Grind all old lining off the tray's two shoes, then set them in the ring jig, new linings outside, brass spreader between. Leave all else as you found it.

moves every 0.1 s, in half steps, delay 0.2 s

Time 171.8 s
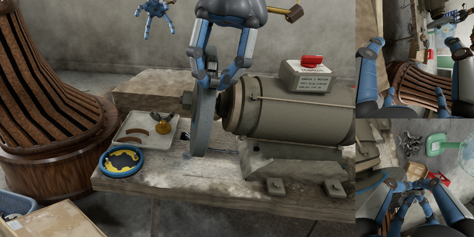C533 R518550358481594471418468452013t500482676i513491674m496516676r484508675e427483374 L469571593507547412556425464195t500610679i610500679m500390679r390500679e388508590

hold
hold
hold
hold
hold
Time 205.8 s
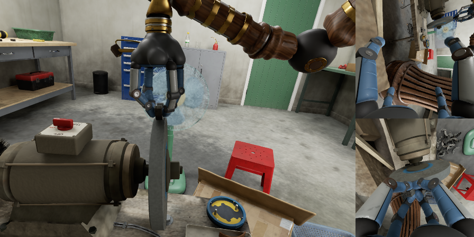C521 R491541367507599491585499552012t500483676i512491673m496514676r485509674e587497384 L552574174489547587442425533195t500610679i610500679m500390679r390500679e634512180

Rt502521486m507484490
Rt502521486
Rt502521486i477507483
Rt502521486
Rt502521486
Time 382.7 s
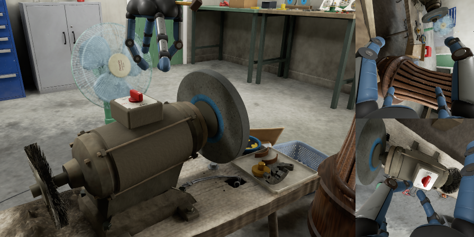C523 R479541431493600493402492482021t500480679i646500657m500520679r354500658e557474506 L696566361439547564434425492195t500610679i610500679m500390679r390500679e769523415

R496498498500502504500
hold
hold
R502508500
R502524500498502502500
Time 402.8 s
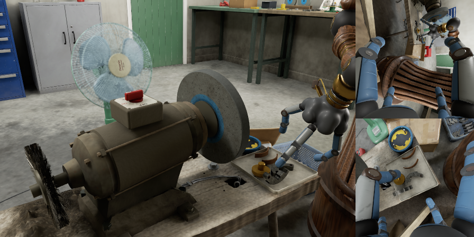C523 R592606451476586545577545455105t500438679i646500657m500563679r354500658e646526513 L696566361439547564434425492195t500610679i610500679m500390679r390500679e769523415

R466516464542436470500
R462516462542438466500
R464522464542442466500
R468536468538450470500
R476544476530460476500
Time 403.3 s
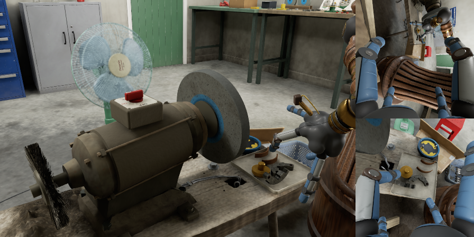C523 R583610442469573561595520524105t500437679i646500657m500563679r354500658e648527487 L696566361439547564434425492195t500610679i610500679m500390679r390500679e769523415

R486526488514478488500
R494508498
R498500502
R500500502498500500500
hold
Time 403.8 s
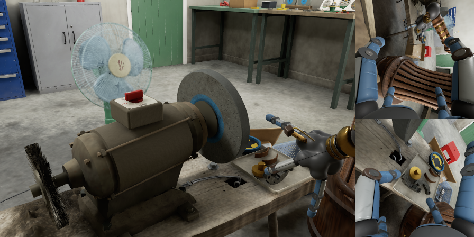C523 R579616438465567566588500547105t500437679i646500657m500563679r354500658e649526475 L696566361439547564434425492195t500610679i610500679m500390679r390500679e769524415

hold
hold
hold
R498500502
R496502502
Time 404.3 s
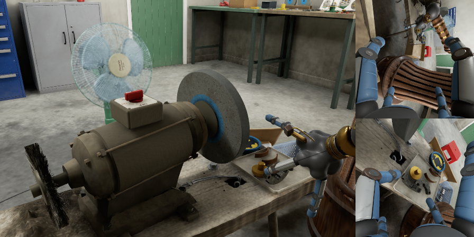C523 R579617438465567566588500547105t500437679i646500657m500563679r354500658e649526475 L696566361439547564434425492195t500610679i610500679m500390679r390500679e769523415

hold
hold
hold
hold
hold
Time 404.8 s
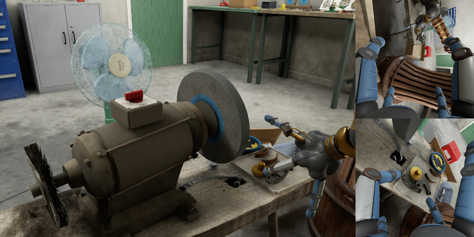C523 R578617438465567566588500547105t500437679i646500657m500563679r354500658e649526475 L696566361439547564434425492195t500610679i610500679m500390679r390500679e769523415

hold
hold
hold
hold
hold
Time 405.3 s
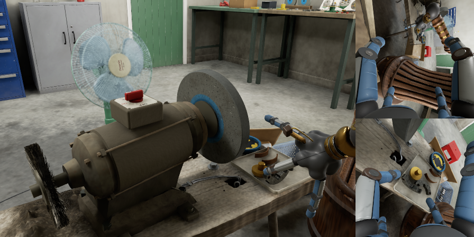C523 R578617438465567566588500547105t500437679i646500657m500563679r354500658e649526475 L696566361439547564434425492195t500610679i610500679m500390679r390500679e769523415

hold
hold
hold
hold
hold
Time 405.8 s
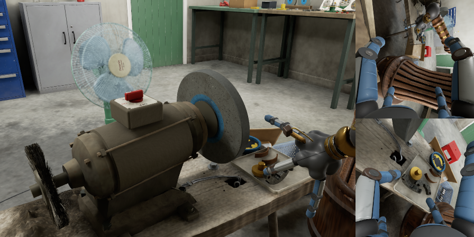C523 R578617438465567566588500547105t500437679i646500657m500563679r354500658e649526475 L696566361439547564434425492195t500610679i610500679m500390679r390500679e769523415

hold
hold
hold
hold
hold
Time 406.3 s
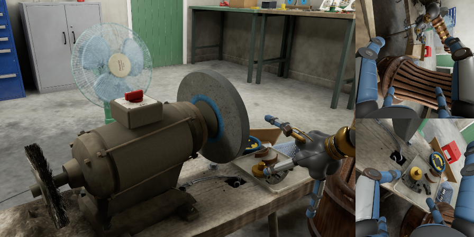C523 R578617438465567566588500547105t500437679i646500657m500563679r354500658e649526475 L696566361439547564434425492195t500610679i610500679m500390679r390500679e769523415

R498512508500500502500
R496524514
R496530518500500502500
R496528516498500504500
R496528516
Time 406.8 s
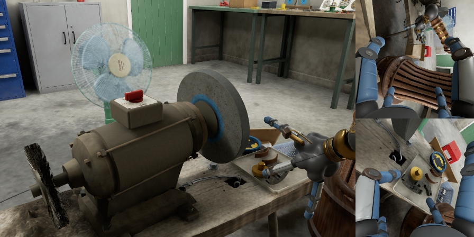C523 R577620440465566566588500547105t500437679i646500657m500563679r354500658e648526474 L696566361439547564434425492195t500610679i610500679m500390679r390500679e769523415

R496528516498498502500
R498516510
R500504504
hold
hold
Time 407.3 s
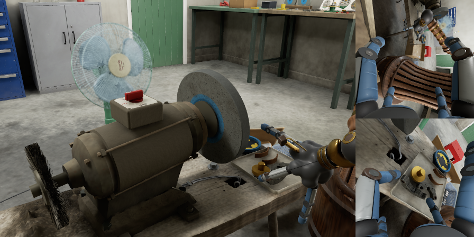C523 R576627443463566565588503548105t500437679i646500657m500563679r354500658e648526474 L696566361439547564434425492195t500610679i610500679m500390679r390500679e769523415

hold
hold
hold
Rt500505500m500495500
hold
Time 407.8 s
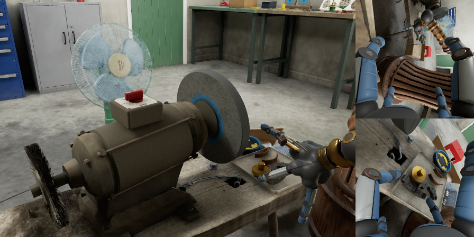C523 R577627443463566565588503548105t500437679i646500657m500563679r354500658e648526474 L696566361439547564434425492195t500610679i610500679m500390679r390500679e769523415

Rt500506500m500495500
Rt500506500m500495500
Rt500506500m500495500
Rt500500499m500494500
Rt500502499i499500500m500496499
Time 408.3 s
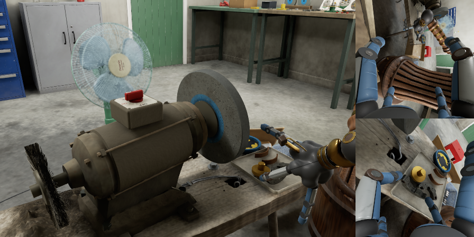C523 R576627443463566565588503548092t500445679i646500657m500557679r354500658e648526474 L696566361439547564434425492195t500610679i610500679m500390679r390500679e769523415

Rt500506498i496500503m500492498r504500503
Rt500511498i492500506m500489497r508500506
Ri492500506m500488497r508500506
Rt500510498i492500506r508500506
Ri492500506m500487497r508500506
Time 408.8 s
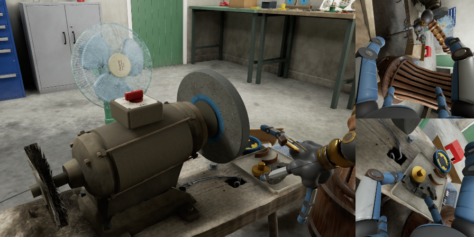C523 R576627443463566565588503548089t500446679i641500661m500555679r359500661e648526474 L696566361439547564434425492195t500610679i610500679m500390679r390500679e769523415

Ri492500505r508500505
Ri492500505r508500505
Ri492500505r508500505
Ri493500504r507500504
Ri493500504r507500504
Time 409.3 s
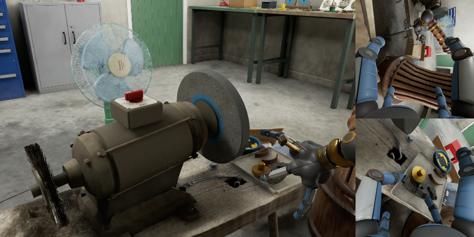C523 R576627443463566565588503548089t500446679i629500669m500555679r371500669e648526474 L696566361439547564434425492195t500610679i610500679m500390679r390500679e769523415

Ri493500504r507500504
hold
Ri494500503m499487497r506500503
hold
hold
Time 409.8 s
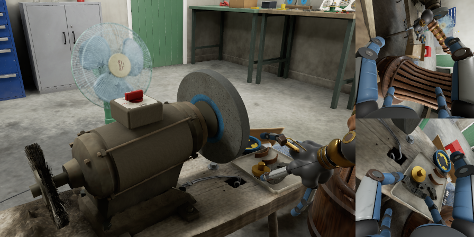C523 R576627443463566565588503548089t500446679i620500675m500555679r380500675e648526474 L696566361439547564434425492195t500610679i610500679m500390679r390500679e769523415

hold
hold
hold
hold
hold
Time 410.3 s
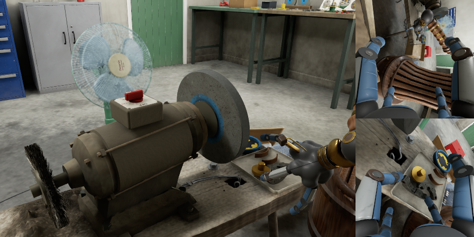C523 R576627443463566565588503548089t500446679i616500676m500555679r383500676e648526474 L696566361439547564434425492195t500610679i610500679m500390679r390500679e769523415

hold
hold
hold
hold
hold
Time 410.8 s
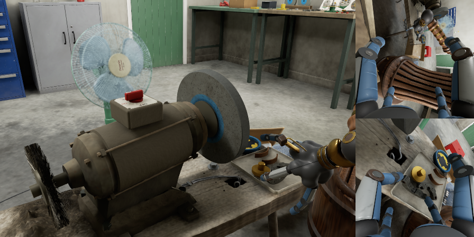C523 R576627443463566565588503548089t500446679i616500676m500555679r383500676e648526474 L696566361439547564434425492195t500610679i610500679m500390679r390500679e769523415

hold
hold
hold
hold
hold
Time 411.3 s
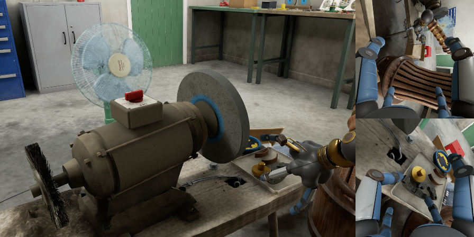C523 R576627443463566565588503548089t500446679i616500676m500555679r383500676e648526474 L696566361439547564434425492195t500610679i610500679m500390679r390500679e769523415

hold
hold
hold
hold
Ri499500501m501487497r501500501
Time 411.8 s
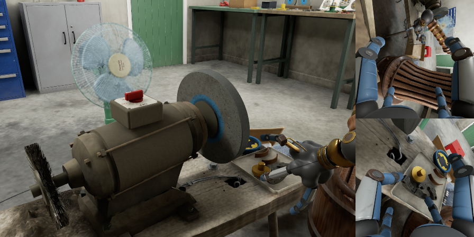C523 R576627443463566565588503548089t500446679i616500676m500555679r383500676e648526474 L696566361439547564434425492195t500610679i610500679m500390679r390500679e769523415

hold
hold
hold
hold
hold
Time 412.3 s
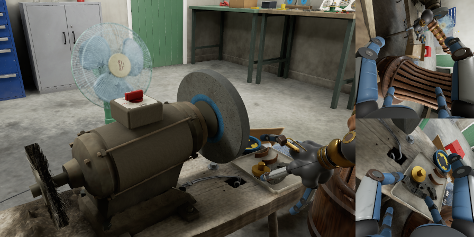C523 R577627443463566565588503548089t500446679i616500677m501555679r384500677e648526474 L696566361439547564434425492195t500610679i610500679m500390679r390500679e769523415

hold
hold
hold
hold
hold
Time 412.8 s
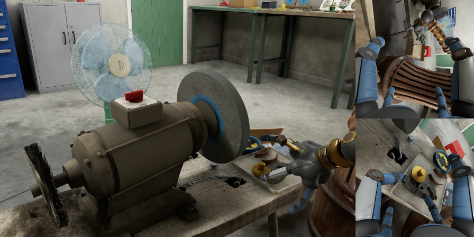C523 R577627443463566565588503548089t500446679i616500677m501555679r384500677e648526474 L696566361439547564434425492195t500610679i610500679m500390679r390500679e769523415

hold
hold
hold
hold
hold
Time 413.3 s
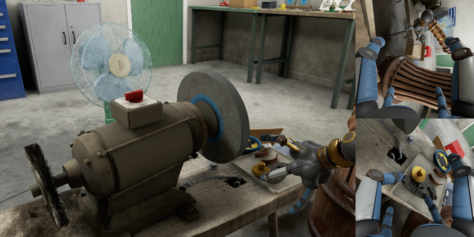C523 R577627443463566565588503548089t500446679i616500677m501555679r384500677e648526474 L696566361439547564434425492195t500610679i610500679m500390679r390500679e769523415

hold
hold
hold
hold
R502488504494500496500
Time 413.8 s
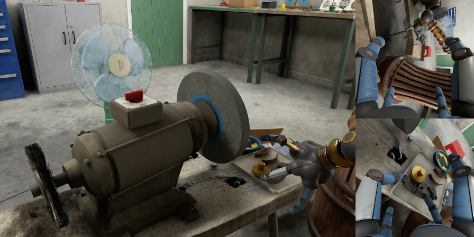C523 R577627443463566565588503548089t500446679i616500677m501555679r384500677e648526474 L696566361439547564434425492195t500610679i610500679m500390679r390500679e769523415

R504476506486500492500
R508480508476500486500
R512488510468498480500
R514492512464498476500
R514494512464498476500
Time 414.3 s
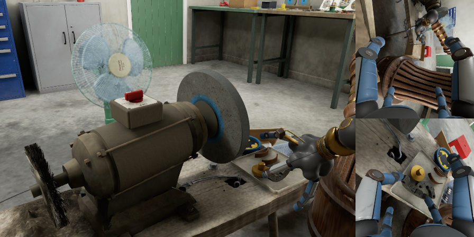C523 R578624444468577555588502548089t500446679i615500677m500555679r384500677e647528491 L696566361439547564434425492195t500610679i610500679m500390679r390500679e769524415

R514496510464498476500
R514498510462498476500
R514496512462498476500
R514496512462498476500
R512500510464498478500
